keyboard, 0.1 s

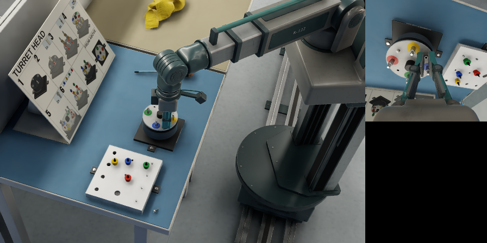R 33 1175 946, 0 100 0, -1 0 -100, 7. Camera 2065, 5 78 63, 100 -7 0

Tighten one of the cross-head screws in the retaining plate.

> e12 x3
